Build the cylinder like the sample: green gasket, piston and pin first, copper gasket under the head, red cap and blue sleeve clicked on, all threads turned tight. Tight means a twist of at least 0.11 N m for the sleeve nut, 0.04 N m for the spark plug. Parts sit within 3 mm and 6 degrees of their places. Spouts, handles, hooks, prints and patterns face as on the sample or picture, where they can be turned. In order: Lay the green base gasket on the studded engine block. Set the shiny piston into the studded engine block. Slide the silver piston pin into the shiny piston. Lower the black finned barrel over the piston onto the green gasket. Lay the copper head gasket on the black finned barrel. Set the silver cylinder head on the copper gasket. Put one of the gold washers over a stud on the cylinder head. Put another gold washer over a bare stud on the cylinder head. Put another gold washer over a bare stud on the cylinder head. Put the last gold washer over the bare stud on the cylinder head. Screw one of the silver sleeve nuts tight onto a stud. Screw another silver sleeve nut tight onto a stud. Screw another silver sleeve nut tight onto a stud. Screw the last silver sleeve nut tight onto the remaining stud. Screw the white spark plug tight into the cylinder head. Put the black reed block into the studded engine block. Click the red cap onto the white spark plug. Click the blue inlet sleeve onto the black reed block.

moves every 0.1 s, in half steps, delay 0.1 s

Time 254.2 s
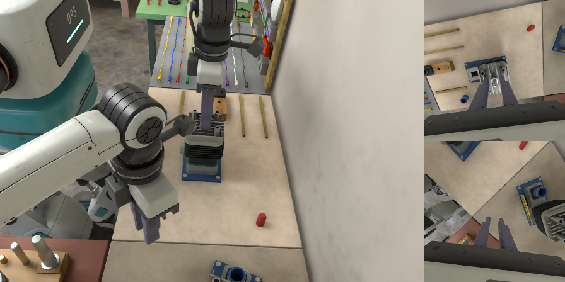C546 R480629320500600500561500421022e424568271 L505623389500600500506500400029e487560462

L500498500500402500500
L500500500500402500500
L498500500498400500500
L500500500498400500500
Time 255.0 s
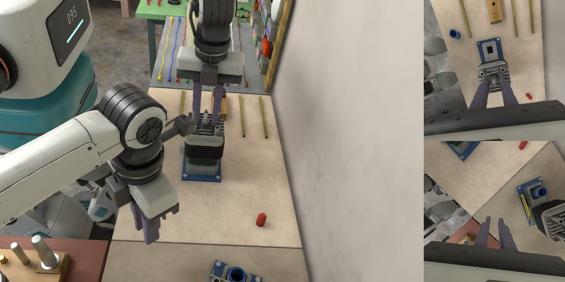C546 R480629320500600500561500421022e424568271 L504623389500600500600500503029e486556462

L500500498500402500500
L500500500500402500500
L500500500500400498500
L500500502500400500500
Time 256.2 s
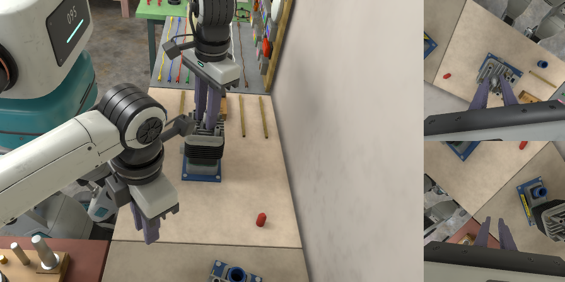C546 R480629320500600500561500421022e424568271 L505623389501600500431500572029e481544459

L500500500500440500479
L500500500498466500500
L500500500500486500500
L500500500500498500500
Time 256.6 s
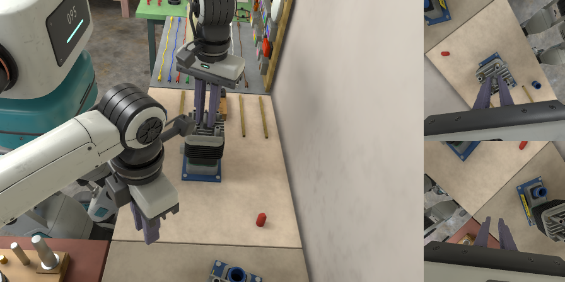C546 R480629320500600500561500421022e424568271 L504623389500600500409500541017e480541459

L500500500500512500500
L500500500500548500500
L500500500500584500500
L500500500500598500500
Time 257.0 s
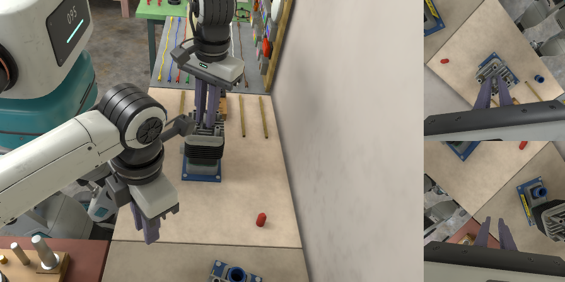C546 R480629320500600500561500421022e424568271 L504623389500600500422500562017e480542459

L500500500500602500500
L500500500502602500500
L500500500502602500500
L500500500500602500500
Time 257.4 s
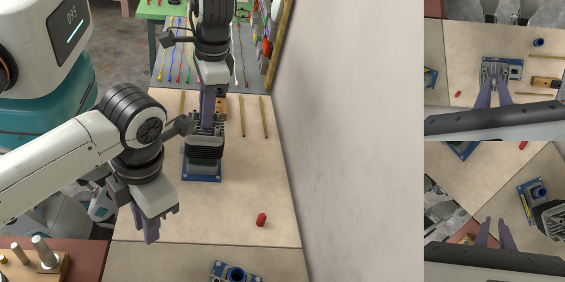C546 R480629320500600500561500421022e424568271 L504623389500600500488500599017e483547460

L500500500500602500500
L500500500502602500500
L500500500502602500500
L500500500502602500500
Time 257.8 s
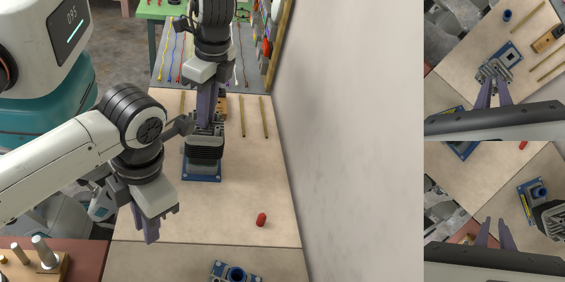C546 R480629320500600500561500421022e424568271 L504623389500600500562500578017e484552461

L500500502502602500500e502506500
L500500502502602500500
L500500502502602500500
L500500502502602500500
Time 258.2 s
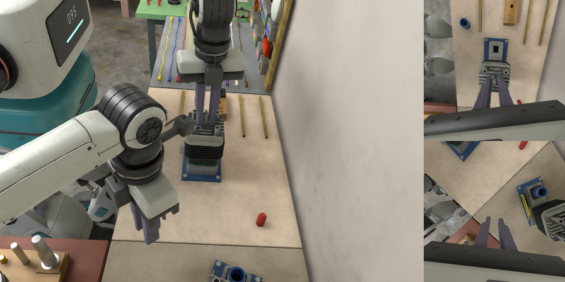C546 R480629320500600500561500421022e424568271 L504623389500600500599500511017e485554462

L500500502500600500500
L500500502500600500500
L500500502502602500500
L500500500502602500500
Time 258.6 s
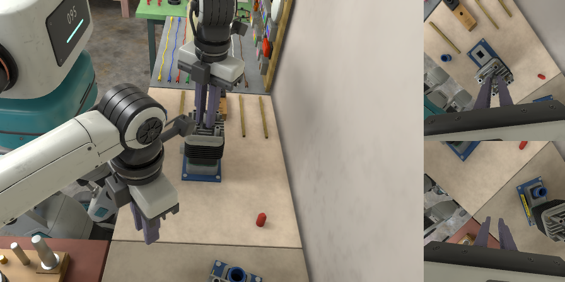C546 R480629320500600500561500421022e424568271 L504623389500600500578500438017e486558462

L500500500502602500500
L502500501500602498500
L502500501500602498500
L502500501502602500500
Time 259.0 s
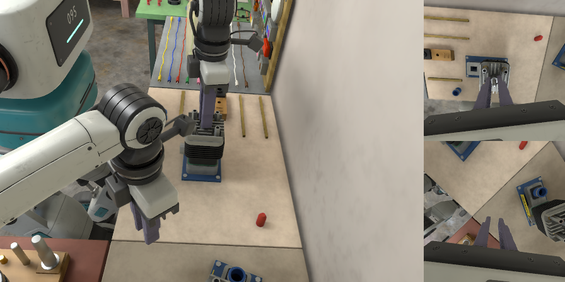C546 R480629320500600500561500421022e424568271 L504623389500600500511500401017e487561462

L502500500502602500500
L502500500500602498500
L502500500500600498500
L502500500501582498500
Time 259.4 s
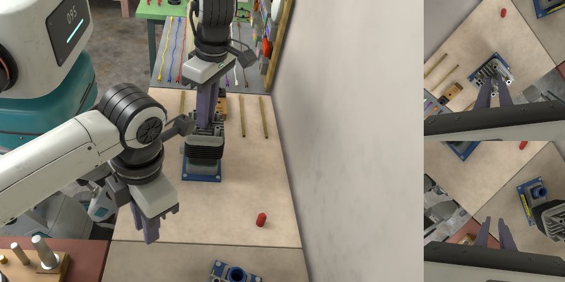C546 R480629320500600500561500421022e424568271 L504623389500600500437500422017e487563462

L502500500500560498512
L502500500500536500500
L502500500501514498500
L502500500500504498500
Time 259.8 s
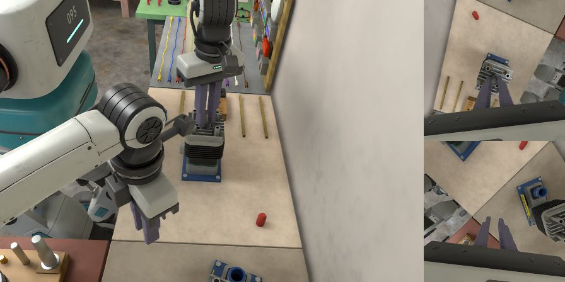C546 R480629320500600500561500421022e424568271 L504623389500600500412500452020e487564462

hold
L498500500
hold
hold
hold
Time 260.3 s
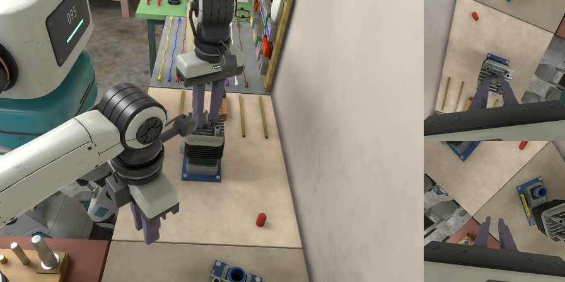C546 R480629320500600500561500421022e424568271 L505623389500600500412500453029e487564462

L500500500500456500500
L500500500500414500500
L500500500500402500500e498484499
L500500500500400500500
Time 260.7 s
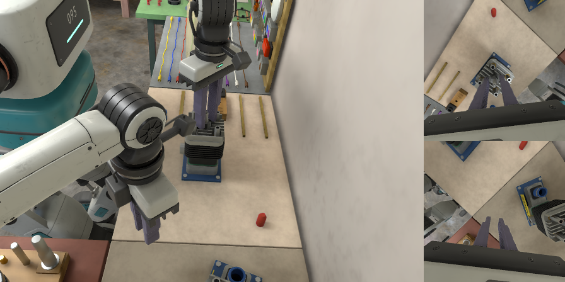C546 R480629320500600500561500421022e424568271 L505623389500600500438500421029e487563462

L500500500500400500500
L500500500500400500500
L500500500498400500500
L498500500498402500500
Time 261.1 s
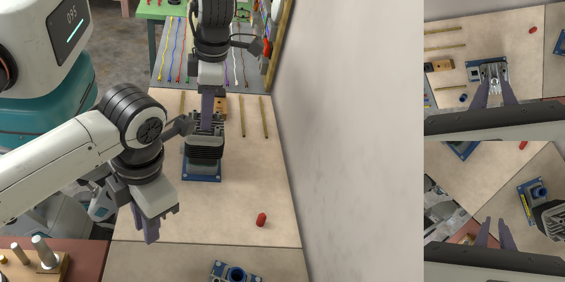C546 R480629320500600500561500421022e424568271 L505623389500600500511500401029e487561462

L500500500500402500500
L500500500500400500500
L500500500498400500500
L500500500498400500500e496484501
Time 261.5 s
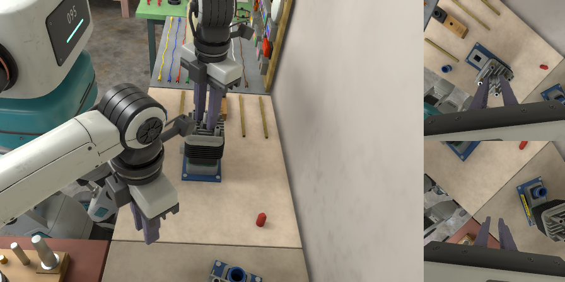C546 R480629320500600500561500421022e424568271 L504623389500600500577500436029e486559462

L500500500500400500500
L500498500500400500500
L500500500500400500500
L500500500500400500500
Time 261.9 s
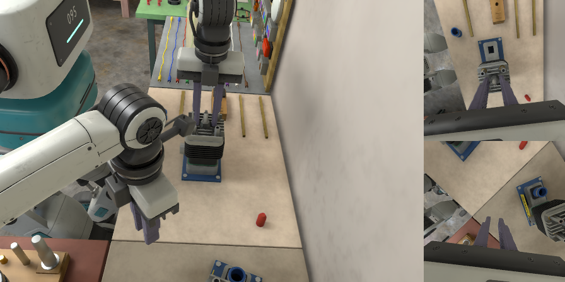C546 R480629320500600500561500421022e424568271 L505623389500600500600500508029e486556462

L500500498500402500500
L500500500500402500500
L500500500500400498500
L500500500500400498500
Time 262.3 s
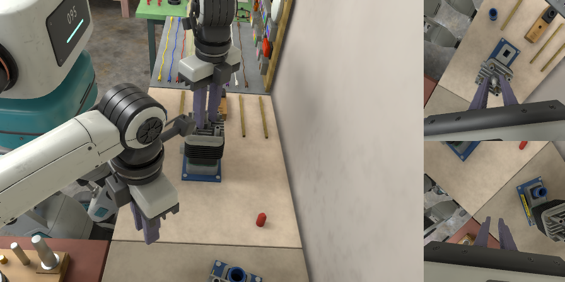C546 R480629320500600500561500421022e424568271 L504623389500600500566500575029e485553461

L498500500498400500500e492476500
L500500500498400500500
L500500500500402500500
L500500500500402500500
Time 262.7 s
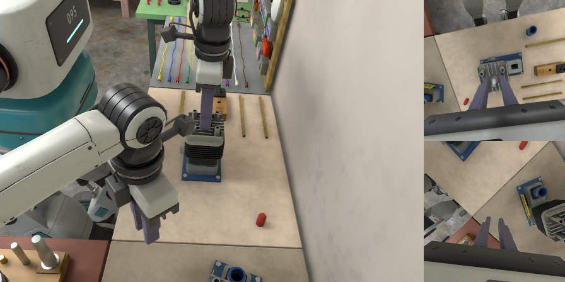C546 R480629320500600500561500421022e424568271 L505623389500600500495500600029e483548461

L500500500500400500500
L500500500500404500500
L500500500500420500500
L500500500500440500479
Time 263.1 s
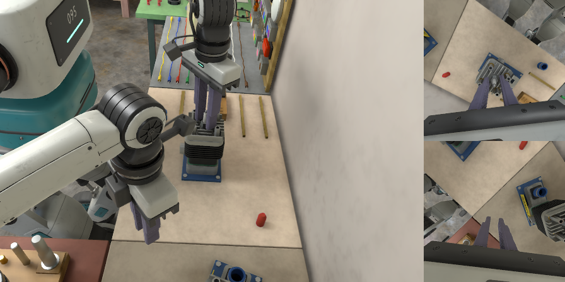C546 R480629320500600500561500421022e424568271 L505623389500600500430500571029e481544460

L500500500500466500500
L500498500500486500500
L500500500500498500500
L500500500500512500500
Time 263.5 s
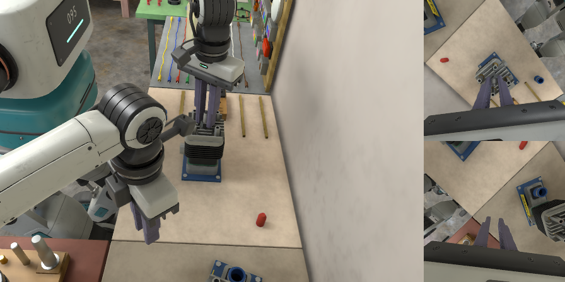C546 R480629320500600500561500421022e424568271 L504623389500600500415500553017e480543459

L500500500500550500500
L500500500500588500500
L500500500500604500500
L500500500500606500500
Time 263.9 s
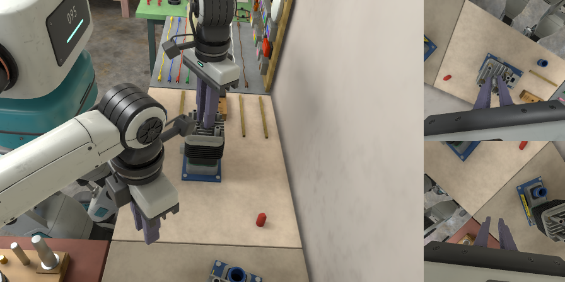C546 R480629320500600500561500421022e424568271 L504623389500600500449500586017e482545460

L500500500500606500500
L500500500500608500500
L500500500500608500500
L500500500502606500500
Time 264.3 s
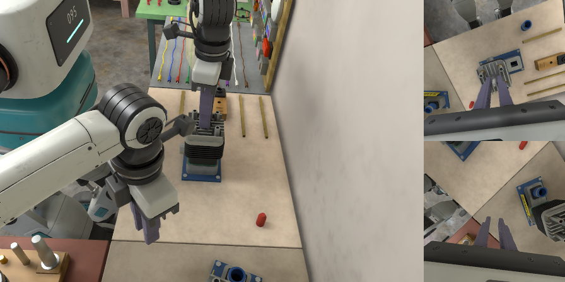C546 R480629320500600500561500421022e424568271 L504623389500600500529500596017e484550461

L500500500502606500500
L500500500500608500500
L500500502500608500500
L500500502502608500500e502508500
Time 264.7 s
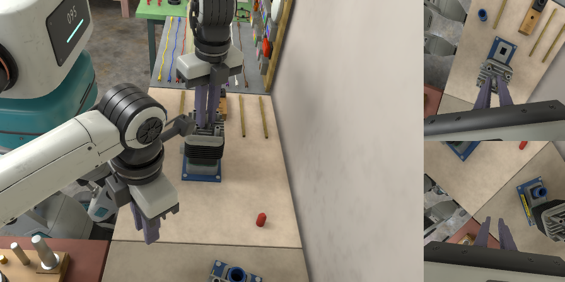C546 R480629320500600500561500421022e424568271 L504623389500600500590500544017e485554462

L500500502502608500500
L500500502500606500500
L500500502500606500500
L500500502502608500500
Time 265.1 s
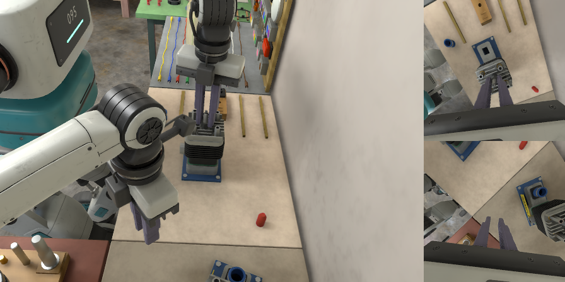C546 R480629320500600500561500421022e424568271 L504623389500600500593500464017e486557462

L500500502502608500500
L500500502500606500500
L502500501500606500500
L502500501501608498500
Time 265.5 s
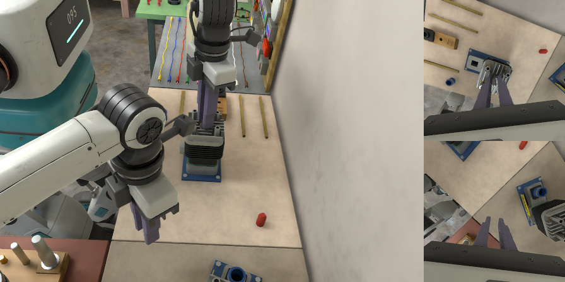C546 R480629320500600500561500421022e424568271 L504623389499600500536500407017e487560462

L502500500501608498500
L502500500502606500500
L502500500500606500500
L502500500500604498500
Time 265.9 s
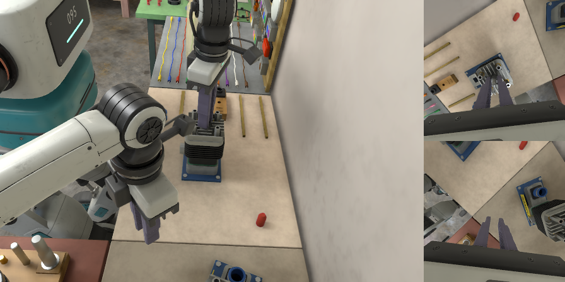C546 R480629320500600500561500421022e424568271 L504623389500600500456500410017e487563462

L502500500501588498500
L502500500502566500512
L502500500500538500500
L502500500500514498500
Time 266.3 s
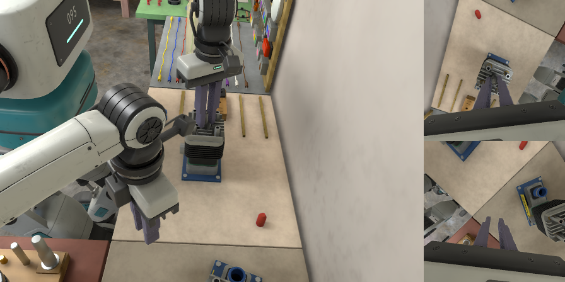C546 R480629320500600500561500421022e424568271 L504623389499600500413500451017e487564461

hold
hold
L498500500
hold
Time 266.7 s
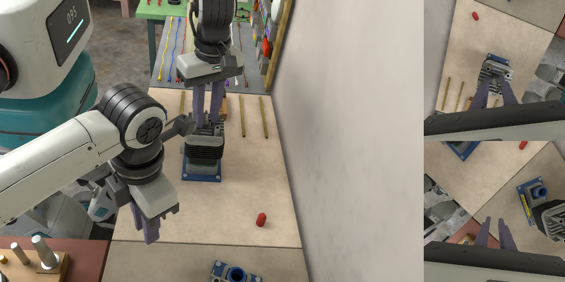C546 R480629320500600500561500421022e424568271 L505623389500600500412500453029e487564462

hold
hold
L500500500500456500500
L500500500500412500500e498484499
L500500498500400500500
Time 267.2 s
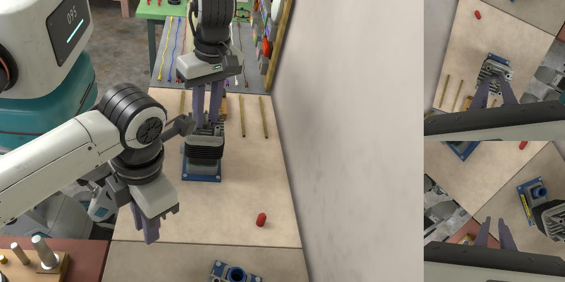C546 R480629320500600500561500421022e424568271 L505623389500600500419500441029e487564462

L500500500500398500500
L500500500498398500500
L500500500498398500500
L500500500500398500500
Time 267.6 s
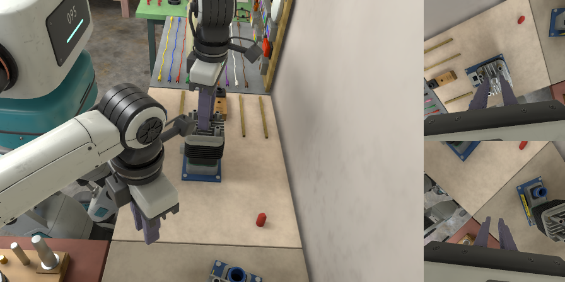C546 R480629320500600500561500421022e424568271 L504623389500600500484500401029e487561462

L500500500500398500500
L500500500498398500500
L500500500498398500500
L500500500500398500500
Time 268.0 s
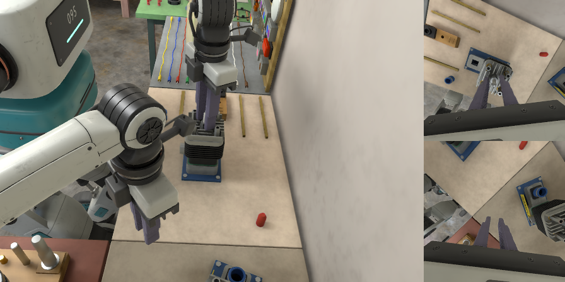C546 R480629320500600500561500421022e424568271 L504623389500600500559500419029e487559462

L500500500500398500500
L500500500500398500500
L500500500500398500500e494480499
L500500500500398500500
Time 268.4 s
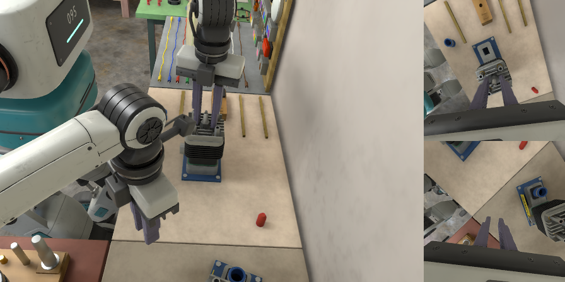C546 R480629320500600500561500421022e424568271 L505623389500600500599500484029e486557462

L500500500500396500500
L500500500498396500500
L500500500500398498500
L500500500500398500500
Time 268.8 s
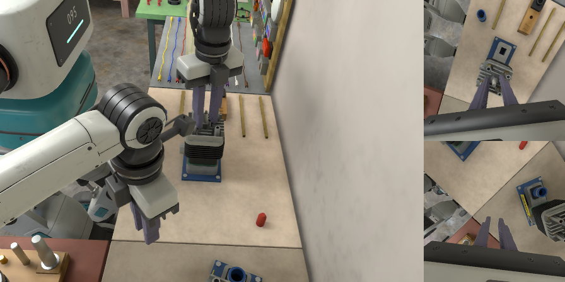C546 R480629320500600500561500421022e424568271 L504623389500600500580500560029e485553461

L500500500500402500500
L500500500500418500500
L500500500500438500479
L500500500500464500500
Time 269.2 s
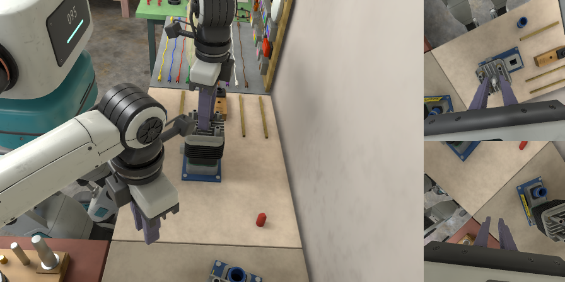C546 R480629320500600500561500421022e424568271 L505623389500600500521500598029e484550461

hold
hold
L500500500500510500500
L500500500500546500500
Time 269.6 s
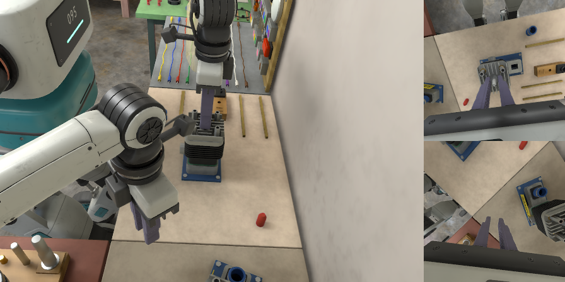C546 R480629320500600500561500421022e424568271 L505623389500600500505500600017e484550461

L500500500500584500500
L500500500500600500500
L500500500500602500500
L500500502500600500500
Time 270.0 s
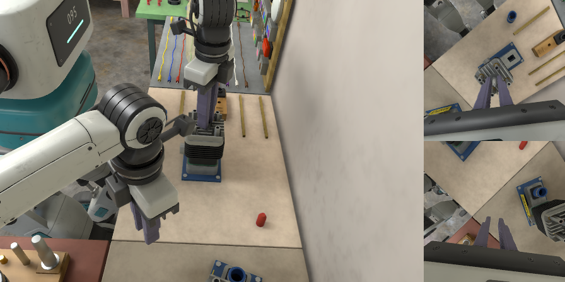C546 R480629320500600500561500421022e424568271 L505623389500600500556500583017e485553461

L500500502500600500500e503508503
L500500502500602500500
L500500502500602500500
L500500502502602500500
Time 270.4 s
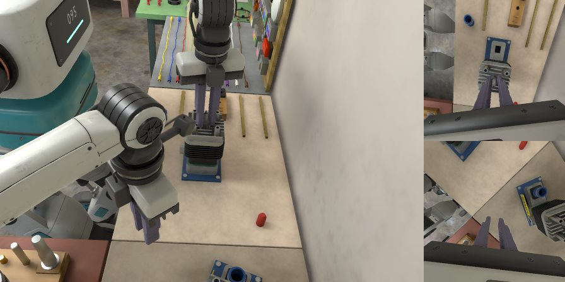C546 R480629320500600500561500421022e424568271 L504623389500600500598500520017e485555462

L500500502502602500500
L500500502500602500500
L500500502500602500500
L502500501502602500500
